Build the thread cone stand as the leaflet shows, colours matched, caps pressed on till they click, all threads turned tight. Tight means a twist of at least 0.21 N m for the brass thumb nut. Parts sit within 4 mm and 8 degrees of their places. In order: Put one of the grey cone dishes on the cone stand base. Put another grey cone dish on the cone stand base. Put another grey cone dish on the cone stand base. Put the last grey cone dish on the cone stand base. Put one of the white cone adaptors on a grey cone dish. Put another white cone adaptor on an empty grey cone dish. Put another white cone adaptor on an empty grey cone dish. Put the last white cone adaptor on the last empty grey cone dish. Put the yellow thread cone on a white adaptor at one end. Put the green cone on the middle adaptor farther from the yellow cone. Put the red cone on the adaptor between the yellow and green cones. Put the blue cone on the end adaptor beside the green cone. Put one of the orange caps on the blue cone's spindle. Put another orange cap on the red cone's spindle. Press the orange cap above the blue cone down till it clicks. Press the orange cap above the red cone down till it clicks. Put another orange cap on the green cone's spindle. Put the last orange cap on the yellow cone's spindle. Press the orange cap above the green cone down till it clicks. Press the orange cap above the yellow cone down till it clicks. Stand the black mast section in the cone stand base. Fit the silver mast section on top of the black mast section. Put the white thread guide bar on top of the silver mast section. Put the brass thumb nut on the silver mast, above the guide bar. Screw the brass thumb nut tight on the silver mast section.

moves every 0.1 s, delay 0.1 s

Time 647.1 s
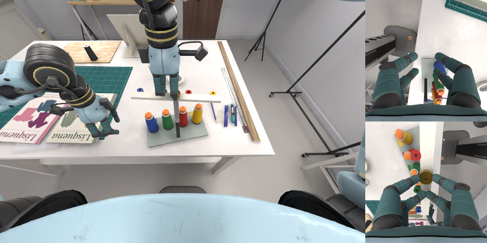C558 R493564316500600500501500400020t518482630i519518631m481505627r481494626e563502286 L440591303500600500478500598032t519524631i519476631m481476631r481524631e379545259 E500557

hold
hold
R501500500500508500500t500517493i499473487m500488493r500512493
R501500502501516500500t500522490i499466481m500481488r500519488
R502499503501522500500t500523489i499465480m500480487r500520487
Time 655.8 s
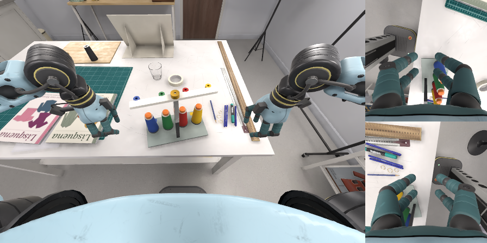C558 R564591303500600500510500401038t519473631i519527631m481527631r481473631e625535257 L440591303500600500478500598032t519524631i519476631m481476631r481524631e378545259 E500557

hold
hold
hold
hold
hold
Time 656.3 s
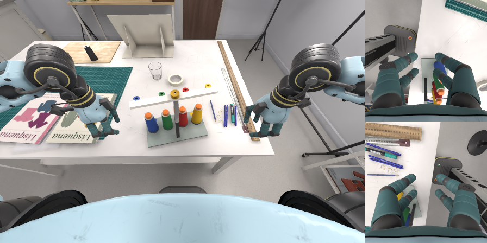C558 R564591303500600500510500401038t519473631i519527631m481527631r481473631e625535257 L440591303500600500478500598032t519524631i519476631m481476631r481524631e378545259 E500557

done
